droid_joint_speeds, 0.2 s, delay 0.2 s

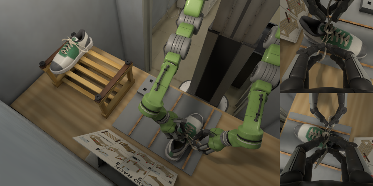R joints -9 15 64 17 75 -123 39, 562 9 137, -15 51 -85, 96 29 0, 11, tips 18 -13 146, 18 14 146, -18 8 145, -18 -3 141. L joints 5 -17 76 40 70 -112 50, 541 99 103, 15 -54 -83, -97 -26 -1, 0, tips 18 5 144, 18 -10 144, -18 -19 146, -18 20 147. Torso joints 749. Base. Camera 880 50 1024, -39 -30 -87, -55 84 -4

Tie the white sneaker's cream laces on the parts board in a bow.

[-0.02, 0.05, -0.15, 0.02, -0.07, 0.12, -0.09, 0.91, 0.000, 0.000, 0.000, 0.000, 0.000, 0.000, 0.000, 0.000, 0.000, 0.000, 0.000, 0.000, 0.00, 0.00, 0.00, 0.00, 0.00, 0.00, 0.00, 1.00, 0.000, 0.000, 0.000, 0.000, 0.000, 0.000, 0.000, 0.000, 0.000, 0.000, 0.000, 0.000, 0.000, 0.000, 0.000, 0.00]
